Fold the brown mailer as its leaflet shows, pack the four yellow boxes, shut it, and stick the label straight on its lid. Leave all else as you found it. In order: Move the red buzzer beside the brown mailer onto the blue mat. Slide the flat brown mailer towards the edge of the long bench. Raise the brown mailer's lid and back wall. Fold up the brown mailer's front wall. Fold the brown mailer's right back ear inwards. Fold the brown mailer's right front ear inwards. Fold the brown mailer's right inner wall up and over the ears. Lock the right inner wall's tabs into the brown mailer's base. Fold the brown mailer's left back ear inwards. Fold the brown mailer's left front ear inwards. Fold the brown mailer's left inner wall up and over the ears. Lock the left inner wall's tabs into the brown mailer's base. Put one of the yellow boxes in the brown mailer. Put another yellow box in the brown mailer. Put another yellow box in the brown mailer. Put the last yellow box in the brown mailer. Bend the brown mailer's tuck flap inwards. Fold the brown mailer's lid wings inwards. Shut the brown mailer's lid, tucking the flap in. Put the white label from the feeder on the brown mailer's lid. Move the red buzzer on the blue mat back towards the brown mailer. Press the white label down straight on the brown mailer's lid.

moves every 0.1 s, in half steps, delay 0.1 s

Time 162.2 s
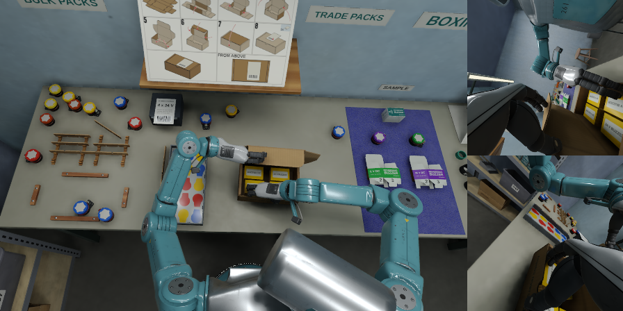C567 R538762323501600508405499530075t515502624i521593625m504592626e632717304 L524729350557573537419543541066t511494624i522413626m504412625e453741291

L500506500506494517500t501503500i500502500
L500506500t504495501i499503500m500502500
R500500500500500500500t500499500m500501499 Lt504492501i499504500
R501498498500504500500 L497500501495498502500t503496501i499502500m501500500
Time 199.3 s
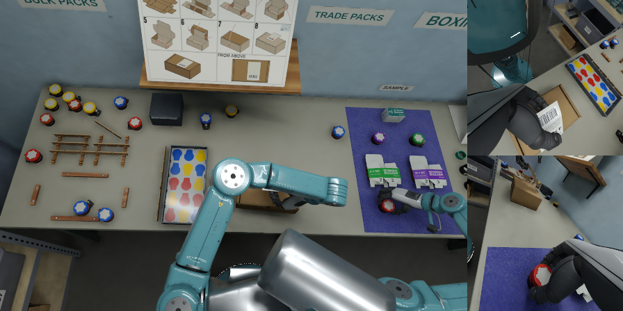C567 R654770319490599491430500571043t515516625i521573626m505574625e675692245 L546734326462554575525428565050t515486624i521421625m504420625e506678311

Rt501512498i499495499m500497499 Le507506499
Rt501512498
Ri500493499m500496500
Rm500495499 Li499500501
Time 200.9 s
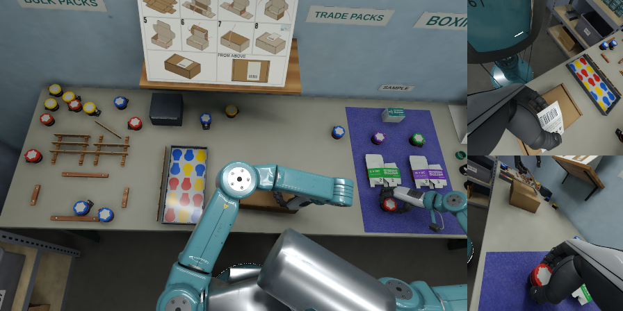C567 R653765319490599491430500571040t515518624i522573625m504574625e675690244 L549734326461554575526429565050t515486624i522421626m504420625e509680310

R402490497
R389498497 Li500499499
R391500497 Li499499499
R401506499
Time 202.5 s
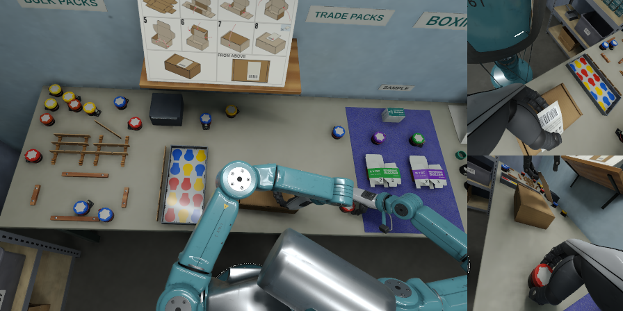C567 R617771319490599491430500571045t515515624i522575625m504577625e674698251 L549734326461554575526429565050t515486624i522421626m504420625e509680310

Rt500492500m500509500 Li499500500
hold
hold
hold
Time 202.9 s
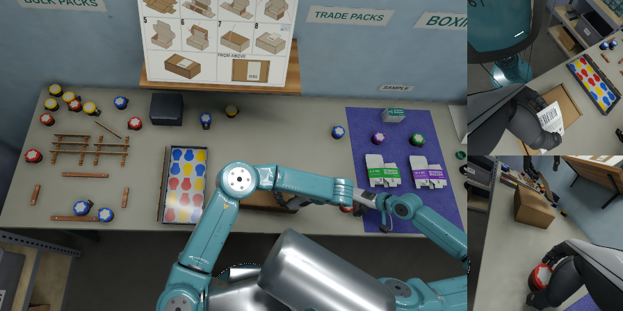C567 R617771319490599491430500571065t515507624i522587625m504587625e674698251 L549734326461554575526429565050t515486624i521421625m504420625e509680310

hold
hold
hold
hold
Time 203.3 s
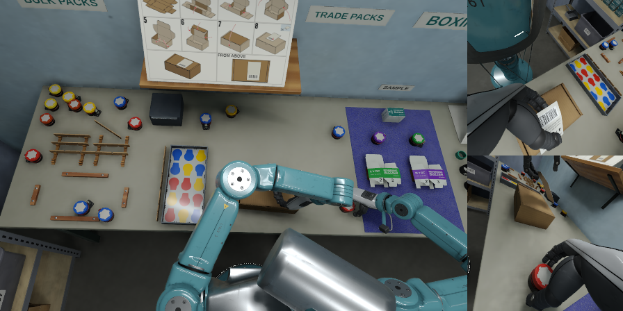C567 R617771319490599491430500571066t515506624i522587625m504587625e674698251 L549734326461554575526429565050t515486624i521421625m504420625e509680310

hold
Li501500501
hold
hold
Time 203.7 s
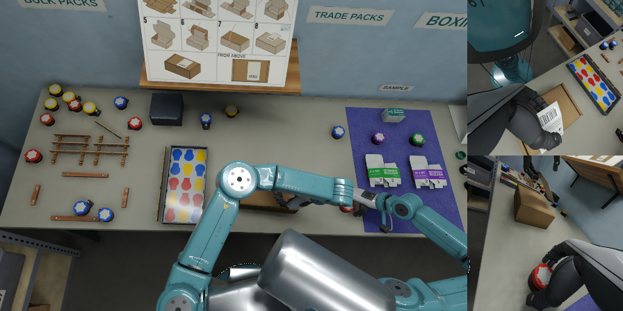C567 R617771319490599491430500571066t515506624i522587625m504587625e674698251 L549734326461554575526429565050t515486624i521421625m504420625e509680310

hold
hold
Li500500499
hold
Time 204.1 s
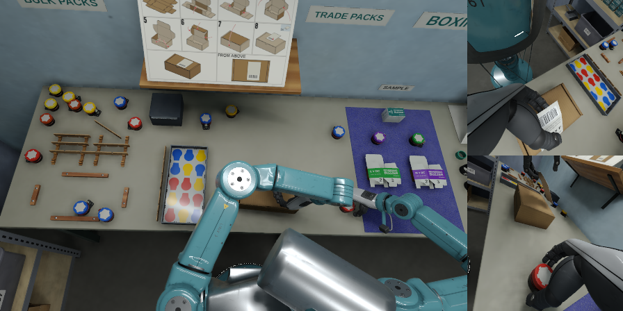C567 R617771319490599491430500571066t515506624i522587625m504587625e674698251 L549734326461554575526429565050t515486624i522421626m504420625e509680310

hold
R500492500 Li499499500
R500478500
R500462500
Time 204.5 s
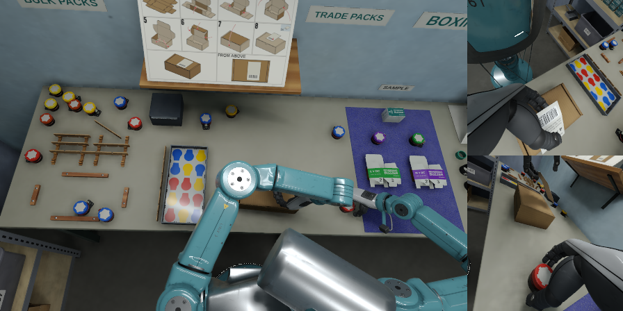C567 R617770319490599491430500571066t515506624i522587625m504587625e674697251 L549734326461554575526429565050t515486624i521421625m504420625e509680310

R497448501t500501500i500499500m500499500
R486444509500494500500t500507500i500494500m500494500 L500506500499500502500
R468450520497486501500t500512500i500488500m500488500 L502514501499498504500
R446460532497476501500t500512500i500488500m500488500e487530559 L502524501499498504500
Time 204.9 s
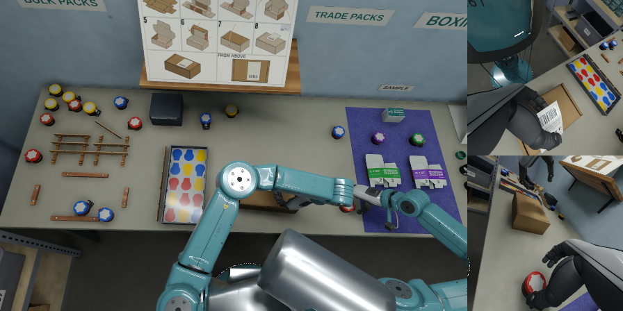C567 R616761320490599491429500570062t515508624i522585625m504585625e675695250 L549734326460554574526429565051t515486624i521420625m504420625e509680310

R431468543499468502500t500511500i500489500m500489500e477536584 L501528498497498503500e506536502
R421472548500464504500t500503500i500495500m500495500 L499532491e503542503
R416474548499464504500t500502500i500497500m500496500 L499532487i501500500e501532503
R416474548499464504500t500499500m500499500 L499530487e502524501
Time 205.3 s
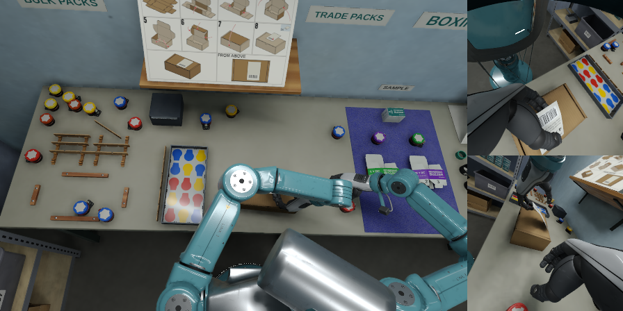C567 R602753328491599488416499554035t515521625i522571625m504572625e670702265 L549740326458554573527431567051t515486624i521420625m504420625e510686310

R415476546499464504500t500504499i499496499m500498499 L500528489i501501500e502526501
R415480541499464504500t500503500i500499500m500499500 L499526493e500528500
R416486533501466503500t500503500i500499500 L500522496e500526500
R419492526501470503500t500506499i500497500m500498500 L500514496500500500500i499500500e500518500
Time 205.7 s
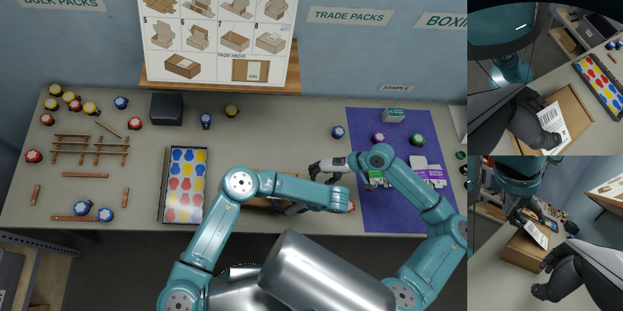C567 R585748337492598484405497530031t515523624i521569625m504570625e658708286 L549746323458554573527431567050t515486624i522421625m504420625e511692310

R422498518499472502500t499500500i500501500m500501500
R423502515499472502500t500499500m500501500
R421504509500474504500
R422506507500474504500
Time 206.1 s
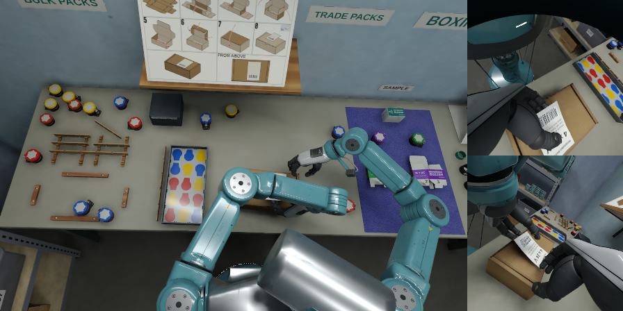C567 R568747342494598482400496508029t515525624i521569625m504570625e643710300 L549748323458554573527431567050t515486624i521421625m504420625e510694310

R422506507499474502500
R435504506499478502500
R453502505500484500500
R473502502502492501500
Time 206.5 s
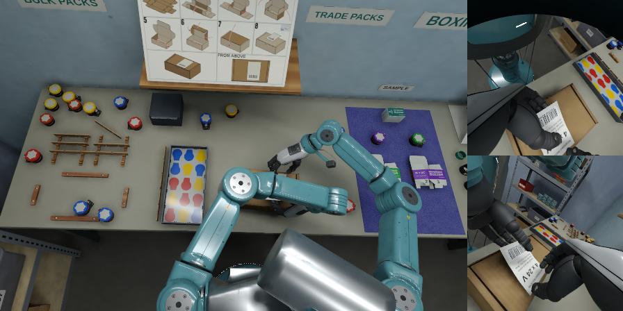C567 R552748343496598480401494490031t515524624i521570625m504570625e627712308 L548748323458554573527431567050t515486624i521421625m504420625e510694310

hold
hold
hold
R499508493 Li501500500
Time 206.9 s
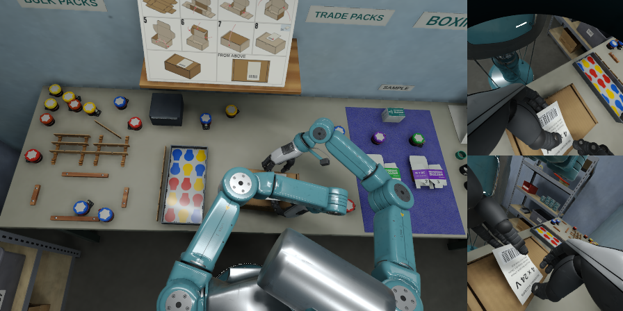C567 R549749344496598481401494486031t515524624i521570625m504570625e623712310 L549748323458554573527431567050t515486624i521421625m504420625e510694310

R498518484
R497526480e512508492
R499526482
R501524487
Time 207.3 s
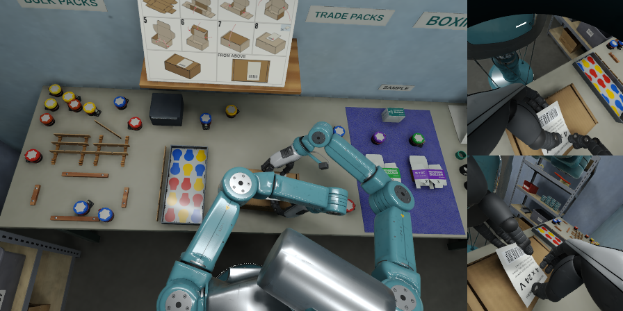C567 R548752341496598481401494486031t515524624i521570625m504570625e625713309 L549748323458554573527431567050t515486624i522421625m504420625e510694310

R500524494 Li499499500
R498520499
R500516500
R500516500
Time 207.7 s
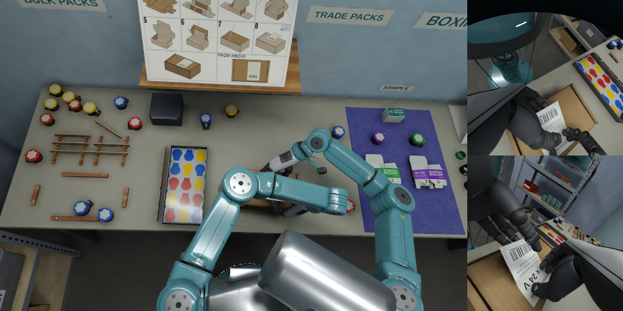C567 R548756340496598481401493487031t516524624i521570625m504570625e626715308 L549748323458554573527431567051t515486624i521420625m504420625e510694310

hold
Rt498499501
hold
hold
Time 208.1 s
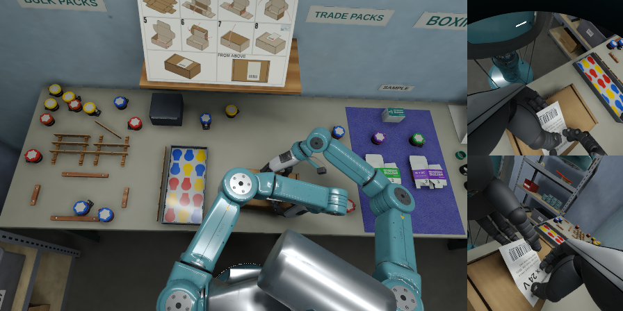C567 R548756340496598481401494487031t516524624i521570625m504570625e626715308 L549748323458554573527431567051t515486624i521420625m504420625e510694310

Li500501500
Rt497499500 L500500500
L500498496i501501500
L499498491
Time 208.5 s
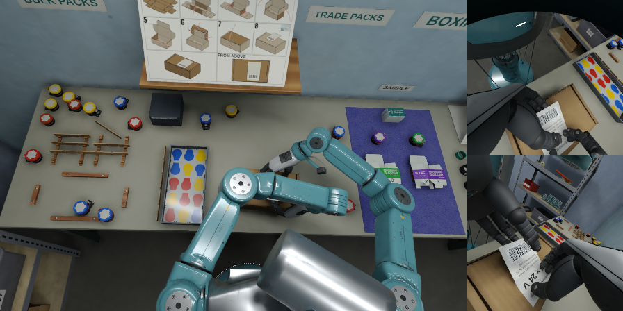C567 R548756340497598481401494487031t516524624i521570625m504570625e625715308 L549748322458554573527430567050t515486624i521421625m504420625e510694310

Rt496499501 L500496489
L499494487i501498500
Rt495498501 L499494487
Rt495495501 L498496488i500497500
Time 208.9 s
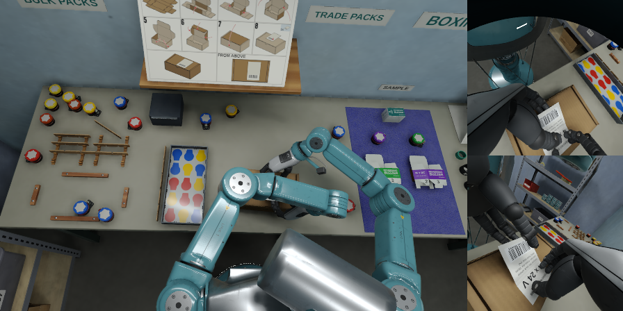C567 R548756340497598481401494487027t516528624i521570625m504570625e625715308 L548747321458554573527430566050t515486624i521422625m504420625e510694310

Rt496493501 L500496489i500498500
Rt496492501 L499496491
Rt496491501 L499498491
Rt497490501 L500498494
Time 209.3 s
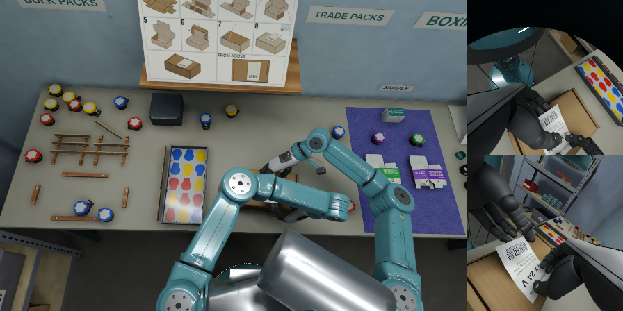C567 R548756339496598481401494487027t515528624i521570625m504570625e625715308 L548746318458554573527430567051t515486624i521420625m504420625e510694310

Rt497489501 L501500498
Rt497488501
hold
Rt497487501
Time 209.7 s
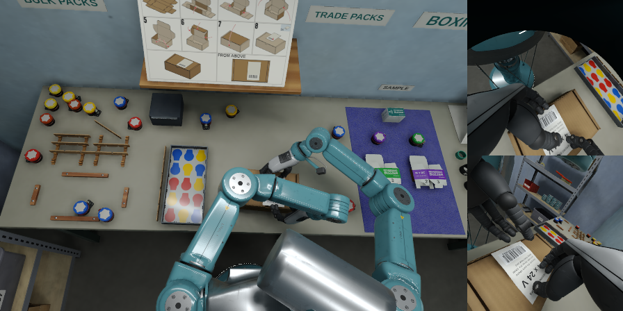C567 R548756339496598481401494486028t515527624i521570625m504570625e625715308 L548746317458554573527431567051t515486624i521420625m504420625e510694310

hold
Rt497486502
Rt497486502
Rt497485502 L503502503
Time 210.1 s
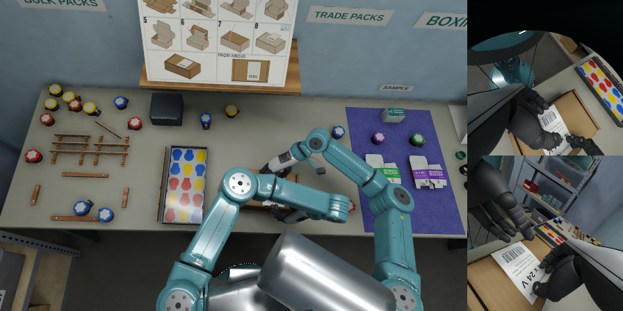C567 R547756339496598481401493486028t515526623i521570625m504570625e625715308 L548746317458554573527431567051t515486624i521420625m504420625e510694310

Rt497485502
Rt497485502
Rt497485502
Rt497485501
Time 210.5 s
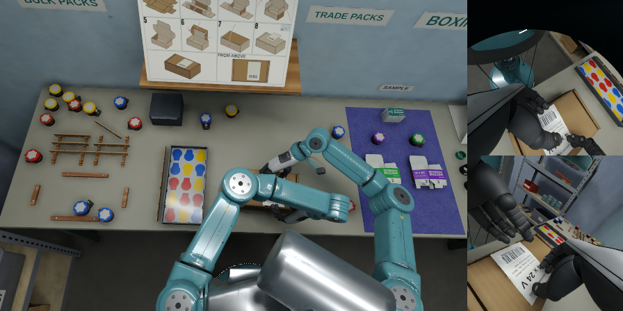C567 R547756339496598481401493486030t515525624i521570625m504570625e625715308 L548746318458554573527431567051t515486624i521420625m504420625e511694310

L497498501
R504512501t498484501 L487494501500504496500
R501508503 L468488504501508492500
R500508504 L441478509500514485500
R504508506t499491501 L415470513500520478500
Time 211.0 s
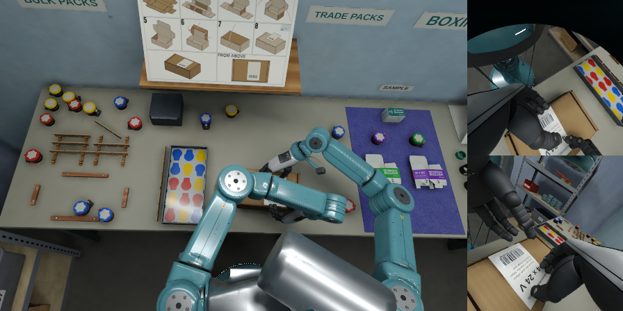C567 R547756339496598481401494486036t514519625i521570625m504570625e625715308 L545745318462555574527429566051t515486624i521420625m504420625e506693312

R505510509t498493500 L400472525501524475500e351448522
R505510509t498495500 L395480538501524475500e341426503
R504510510t497497500 L395486546501522477500e334448485
R504510510t497499500 L396492551499520476500e328482466
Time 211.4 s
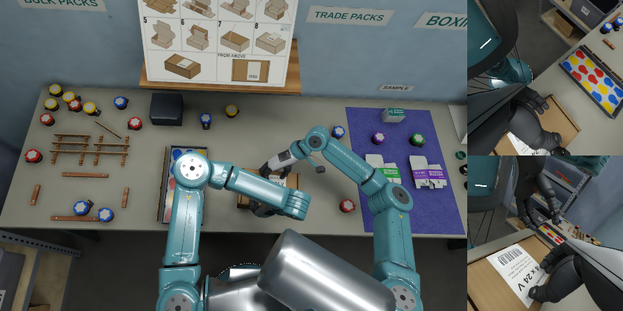C567 R547756340496598481401494487039t516516625i521570625m504570625e624715308 L527740323484559579524424561051t515486624i521420625m504420625e477683316

Rt496501500 L395496553498520478500e331508448
Rt495502500 L396494555500522478500e339524429
Rt495503500 L399494554502520479500
Rt495504499 L405496550502518479500
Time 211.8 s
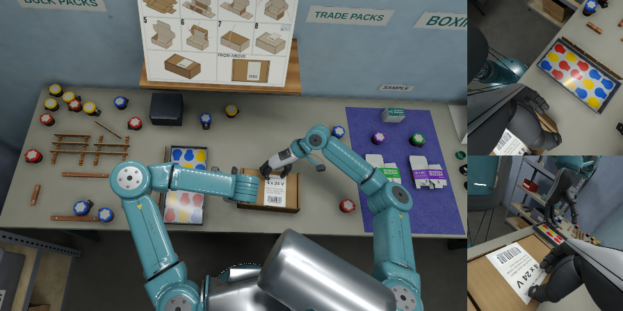C567 R548756342497598481401494487038t517517625i521570625m504570625e624714309 L506738334507560580520421558051t515486624i521420625m504420625e442683306

Rt494505499 L429496538501514486500
Rt494506499 L454498525502510490500
Rt494507499 L480500513
Rt496506499 L491500505
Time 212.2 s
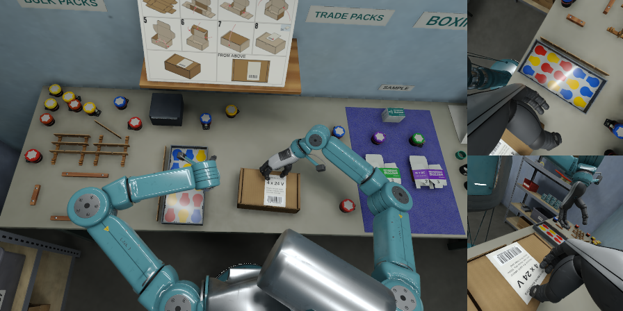C567 R548756342497598481401494487035t515519625i521570625m504570625e624715309 L492737342523557579517418555051t515486624i521420625m504420625e423686292

Rt497506499 L499500502
Rt498505499
Rt499505499
R498504499 L506502496498500499500
R500496500t500504500 L514506486497500501500
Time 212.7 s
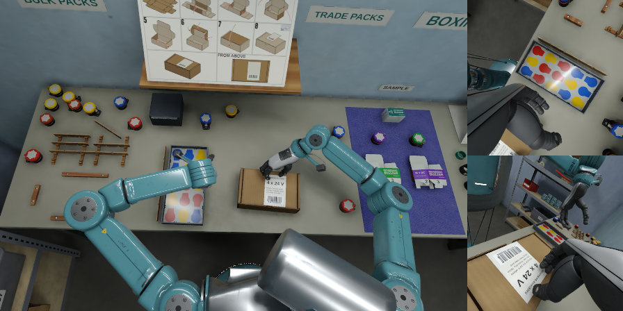C567 R548756342497598481401494487031t512524624i521570625m504570625e624715309 L491737343523557579516418554051t515486624i521420625m504420625e422687291

R501490503499502502500t501503500 L531510471496500500500
R503484508500506500500t502499500 L551516454495502502500
R503488514501512498500t503497500 L567518441493502501500
R506496522501518496500 L574522435492502503500
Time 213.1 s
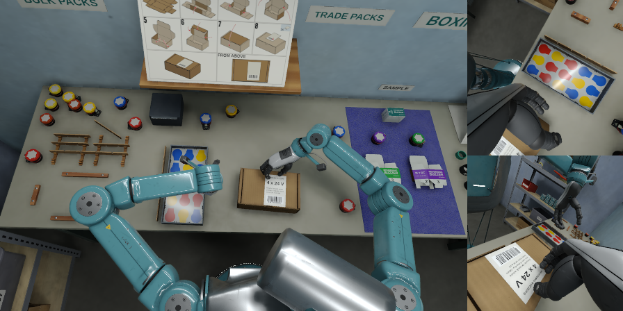C567 R548754342496598481401494488028t513527624i521570625m504570625e624714309 L497739337523559577517419556051t515486624i521420625m504420625e426687295

R507502526501524496500 L576522433492502503500e570500556
R507504531504528495500 L577522432493502501500e577500555
R507504531504528495500 L576522433491502501500
R506506528504526495500 L575524437490500503500
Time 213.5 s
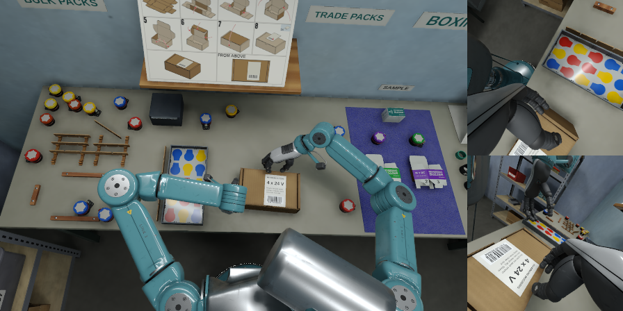C567 R549754348496598483400497505031t515524624i521570625m504570625e626713308 L512743322523563574520422560051t515486624i521420625m504420625e440687306

R504512523503520497500 L570524448492500503500
R502520516501514498500 L559522465493502501500
R501528507501508498500 L546520482
R499532502 L540520490496502500500
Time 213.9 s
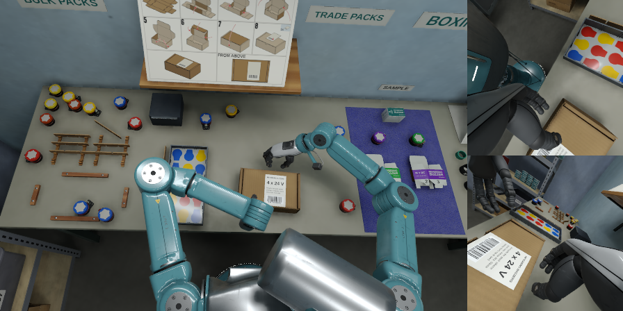C567 R550756353496599485402499519031t515524624i521570625m504570625e627713308 L527748311522568570521426564051t515486624i521420625m504420625e459690314

R501530496 L540520497
R500522494e506504496 L540520501496500500500
R499512491 L538520502
R498506488 L538520502496502500500
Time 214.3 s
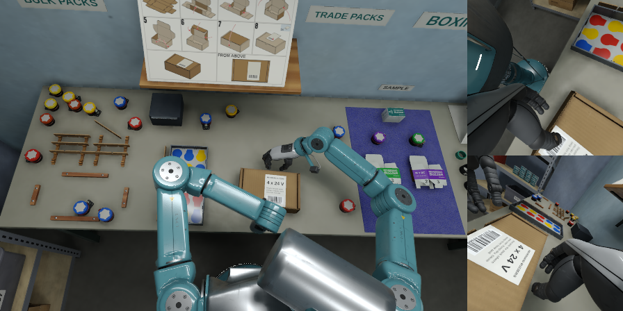C567 R550762352497599486402500521031t515524624i521570625m504570625e627715307 L535753310522570568522428566051t515486624i521420625m504420625e468693316

R499504491 L537522504
L537524504497500501500
L527528507
L516532509
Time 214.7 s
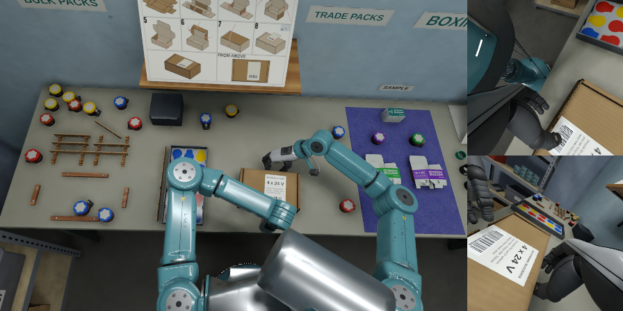C567 R550763351497599486402500521031t515524624i521570625m504570625e628716307 L543757311522571566523430568051t515486624i521420625m504420625e476697317

L508532507498502499500
L502524505
L500514504
L500506504
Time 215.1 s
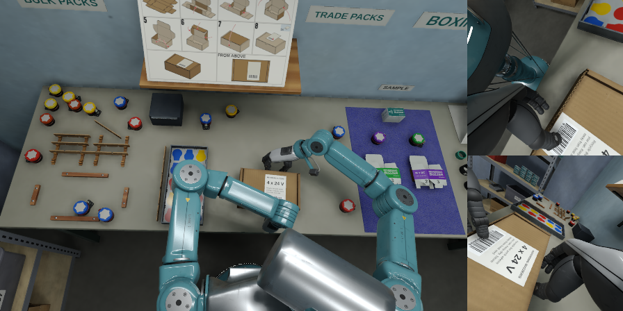C567 R550763351497599486402500521031t515524624i521570625m504570625e628716307 L546763312522572566523431568051t515486624i521420625m504420625e478700316

L500502506
R500500500 L499502508t500499500
L499502508
L501500509t501498500
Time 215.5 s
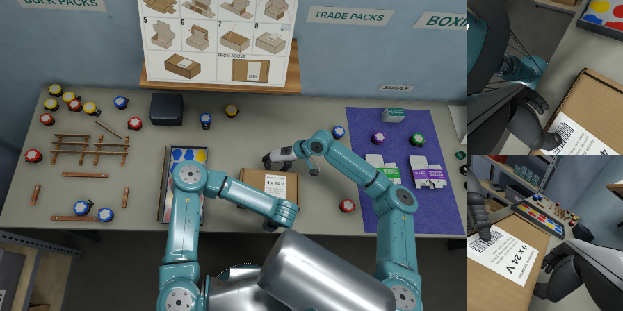C567 R550763351497599486402500521031t515524624i521570625m504570625e628716307 L546764313522572566523431568052t515487624i521420625m504420625e478701316

Lt501498500
L500502504
Lt501498500
hold
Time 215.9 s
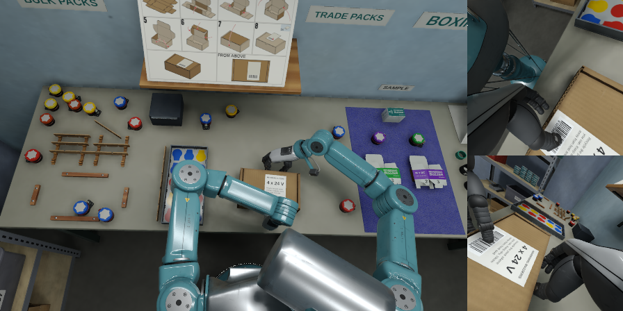C567 R550763351497599486402500521031t515524624i521570625m504570625e628716307 L546764314522572566523430568051t515486624i521420625m504420625e477700316

Lt501497500
hold
L499502502500500500500
R499500497 L499504504
L500506504
L500506506
Rt501499501 L500504506t501497500
L501504509
